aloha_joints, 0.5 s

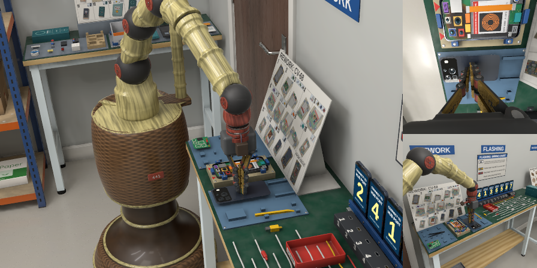R joints -11 30 18 75 1 57 19, 695 136 837, -1 1 -100, 14 99 0, 1. Torso joints 66. Base. Camera 2009 -394 1782, -84 27 -48, 34 94 -7
[-0.198, 0.521, 0.315, 1.314, 0.009, 0.990, 0.336, 0.01, 0.066, 0.000, 0.000, 0.000]

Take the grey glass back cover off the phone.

[-0.198, 0.526, 0.315, 1.311, 0.008, 0.990, 0.338, 0.10, 0.066, 0.000, 0.000, 0.000]
